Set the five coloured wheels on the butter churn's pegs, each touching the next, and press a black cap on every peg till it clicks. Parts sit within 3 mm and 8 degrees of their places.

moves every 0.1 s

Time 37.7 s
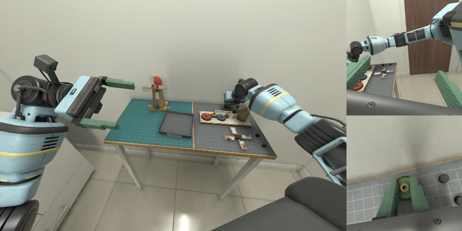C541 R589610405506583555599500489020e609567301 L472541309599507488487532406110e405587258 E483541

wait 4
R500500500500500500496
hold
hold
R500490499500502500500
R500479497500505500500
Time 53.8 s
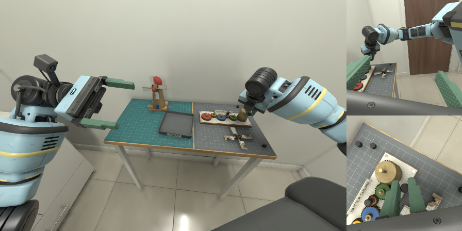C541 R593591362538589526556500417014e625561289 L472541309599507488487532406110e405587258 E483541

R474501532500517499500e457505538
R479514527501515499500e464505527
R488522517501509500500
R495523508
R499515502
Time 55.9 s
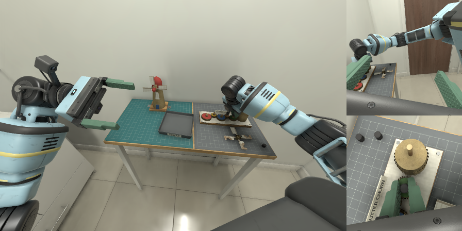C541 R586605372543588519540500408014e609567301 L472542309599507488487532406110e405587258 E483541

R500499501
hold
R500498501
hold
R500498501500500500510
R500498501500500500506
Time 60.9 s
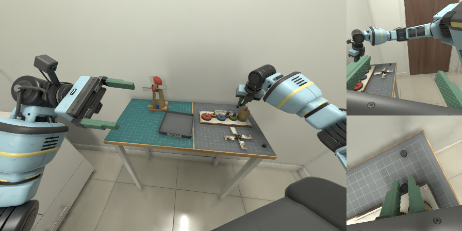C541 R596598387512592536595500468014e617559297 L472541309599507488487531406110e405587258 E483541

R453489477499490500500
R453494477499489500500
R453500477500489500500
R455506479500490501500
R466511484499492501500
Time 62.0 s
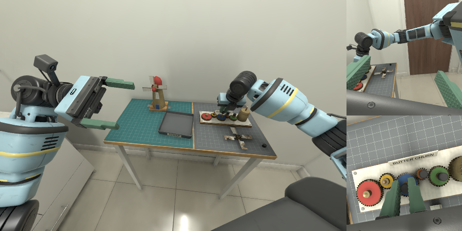C541 R568600373504593537599500489014e616563296 L472541309599507488487532406110e405587258 E483541

R501506500
R500508500
R500508500
R500509500
R500509500
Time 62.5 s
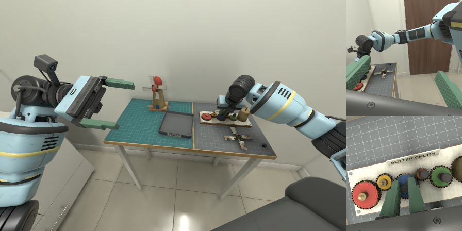C541 R568604373504593538599500489014e617565296 L472541309599507488487532406110e405587258 E483541

R500510500
R500512500
R500513500
hold
hold
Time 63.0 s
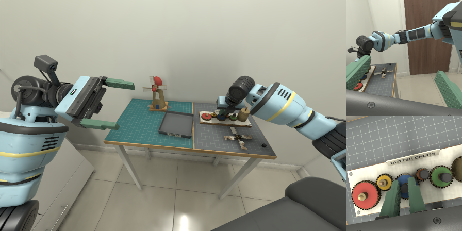C541 R568604374504592539599500489014e617565296 L472541309599507488487532406110e405587258 E483541

R500505500
R500499500
R500498500
hold
hold
hold
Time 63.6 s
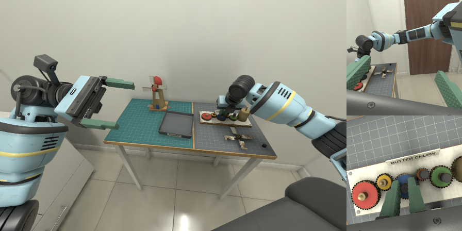C541 R568604373504593537599500489014e616565296 L472541309599507488487532406110e405586257 E483541

R500498500500500500510
R500498500500500500506
hold
hold
R500499500
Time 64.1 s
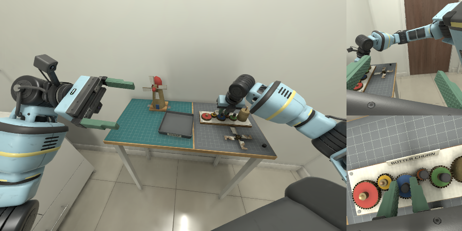C541 R568603373504593537599500489020e616564296 L472541309599507488487532406110e405586258 E483541

R500488499
R502478501501500500500
R514476512503500500500
R528481523506500500504
R538492531507500499500
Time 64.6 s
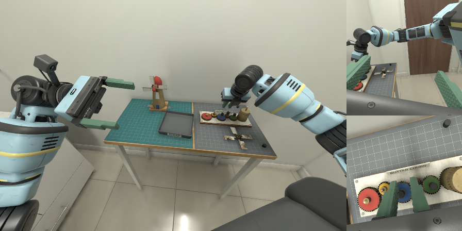C541 R574594378504591541599500489024e618561296 L472541309599507488487532406110e405587258 E483541

R542502534507500499503
R543508535506500499500e503497498
R543512535507500499503
R541515533507500499500
R538518531506500499500
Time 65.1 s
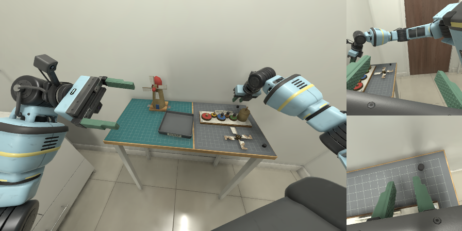C541 R597598397506585552599500489030e618561296 L472541309599507488487532406110e405586258 E483541

R528519523505500500500
R517517514
R508511506
R502504502501500499500
hold
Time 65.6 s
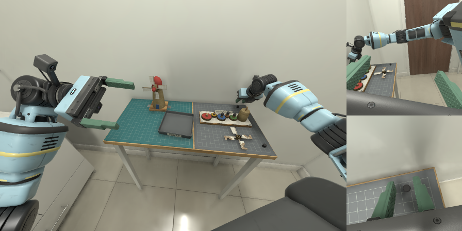C541 R606605404506583555599500489030e616563297 L472541309599507488487532406110e405586257 E483541

hold
R500507499
R500514499500500500494
R500516500
R500514500500500500496
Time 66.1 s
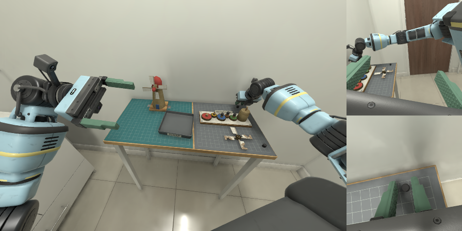C541 R606609404506583556599500489024e615565297 L472541309599507488487532406110e405586258 E483541

R499511500
R499508500
hold
hold
R501500500500501500480
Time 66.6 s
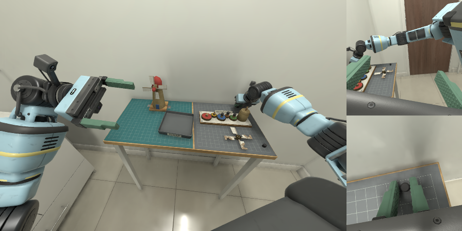C541 R605613404506583556599500489020e615566297 L472541309599507488487532406110e405586257 E483541

hold
R500500500
hold
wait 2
R499490500500499500500
R497479498
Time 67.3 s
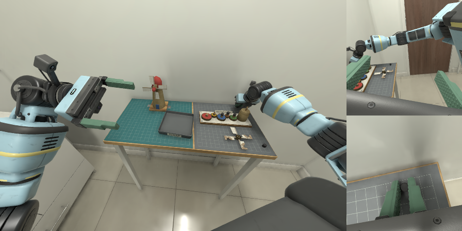C541 R605612403507583556599499489014e615565297 L472541309599507488487531406110e405586257 E483541

R487471493500498500500
R476469487500497500500
R467474482500496500500
R460480478500495501500
R457487477499495501500
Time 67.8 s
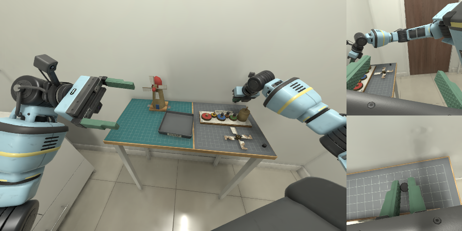C541 R591597396503582557600500495014e620562294 L472541309599507488487532406110e405586258 E483541

R456492476499496500500
R455496476499496500500e500498500
R455499476500495500500e498499502
R457502477500495500500e495505503
R460507478499496500500
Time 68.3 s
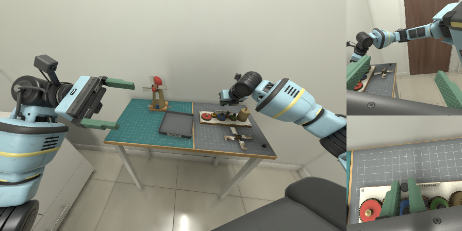C541 R570595384499583556600500503014e619563295 L472541309599507488487532406110e405587258 E483541

R471510484500497500500
R482512490500498500500
R491508495
hold
hold
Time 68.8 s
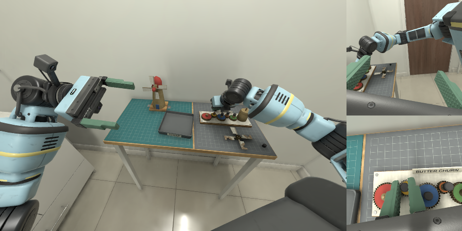C541 R558599378497583556600500506014e617565295 L472541309599507488487532406110e405587258 E483541

R500504501
R500507501
R500509501
R500508500
R500508500
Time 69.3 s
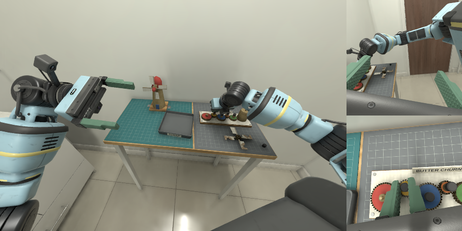C541 R558603378497583556600499506014e617566295 L472541309599507488487532406110e405587258 E483541

R500510500
R500510500
R500513500
hold
hold
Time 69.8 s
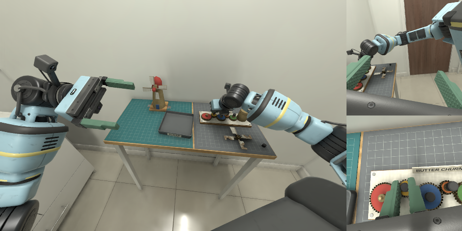C541 R558604378497582558600500506014e617567295 L472541309599507488487532406110e405587258 E483541

R500506500
R500500500
R500499500
hold
hold
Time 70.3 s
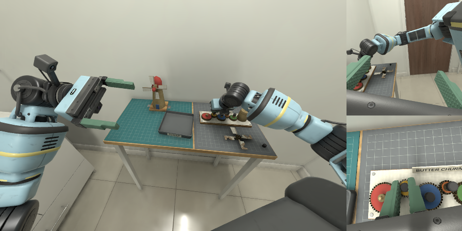C541 R558603378497583556600499506014e617567295 L472541309599507488487532406110e405587258 E483541

hold
R500498500500500500510
R500498500500500500506
hold
hold
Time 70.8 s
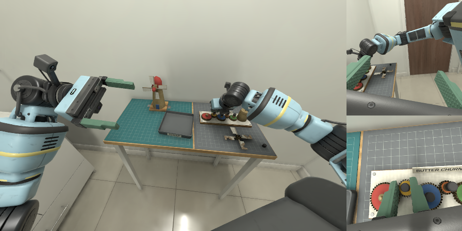C541 R558603378497583556600500507020e617567295 L472541309599507488487532406110e405586258 E483541

R500499500
R500490500
R502481497500501500500
R513479486499504500500
R525483474498507501500
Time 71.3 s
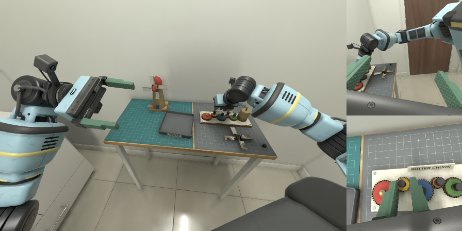C541 R562595374499583555600500502020e619564294 L472541309599507488487532406110e405586257 E483541

R533490467497508501500
R535497464497508500504
R536501463498507500500
R535505463498507500500
R535506464497507500500
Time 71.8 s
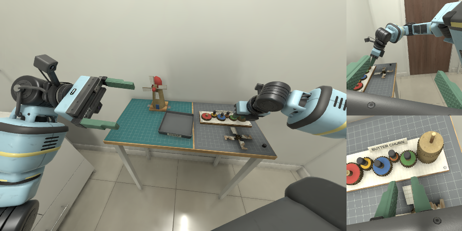C541 R581595354506585552599500488024e635554277 L472541309599507488487532406110e405587258 E483541

R535508464497507500504
R535509463497507500500
R535511464498507500500
R534513466498507501500
R530515469497506501500e506471468
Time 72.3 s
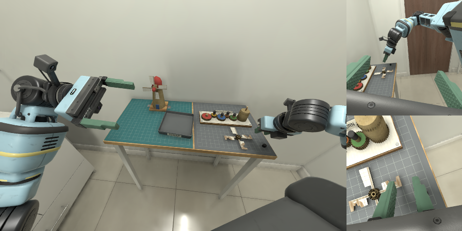C541 R600601335512588547597500475028e644534256 L472541309599507488487532406110e405587258 E483541

R522515477498504500500
R514513486499502500503
R507509493
R502503498
hold
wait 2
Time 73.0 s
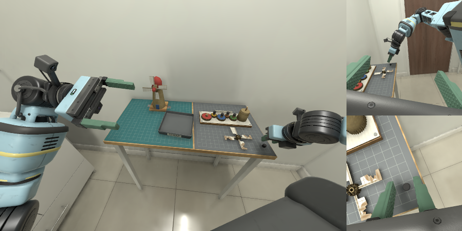C541 R605606329513588545596500472031e645529250 L472541309599507488487532406110e405587257 E483541

hold
R500507500
R500514500500500500493
R500516500
R500514500500500500496
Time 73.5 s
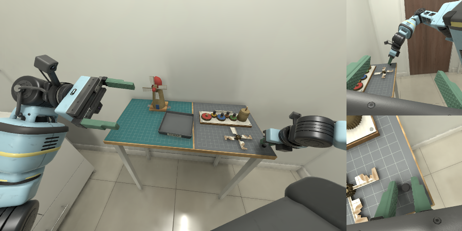C541 R605611329513588545596500472020e645530251 L472541309599507488487532406110e405587257 E483541

R500511500
R500507500
hold
R500501500
R500500500500500500480
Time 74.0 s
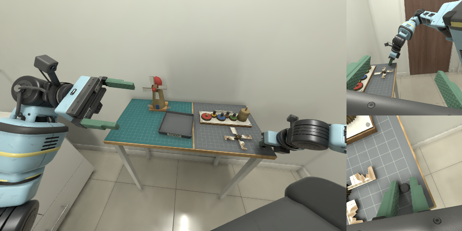C541 R605614329513588545596500472015e645531252 L472541309599507488487532406110e405587257 E483541

hold
hold
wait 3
R499489501
R496477503500498500500
R484471512500496500500
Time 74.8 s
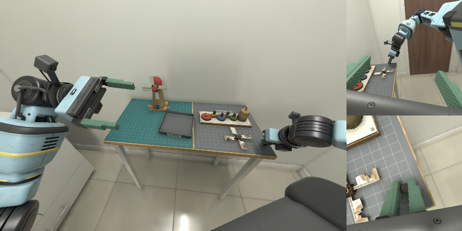C541 R605610329513588545596500473014e645530251 L472541309599507488487532406110e405587257 E483541

R471471522500494500500
R463477529500493500500
R460484533500493500500
R457488534500493500500
R456491534501493500500e475542547
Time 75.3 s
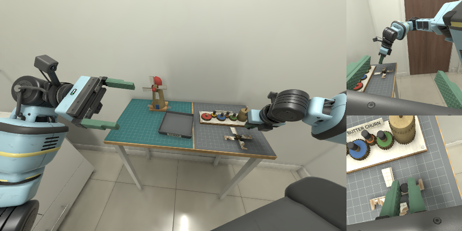C541 R585597345507589546599500486014e640547269 L472541309599507488487532406110e405587257 E483541

R457494534501494500500e471533545
R457496534500494500500e467528543
R457498534500493500500
R457501534501493500500
R458504533501493500500
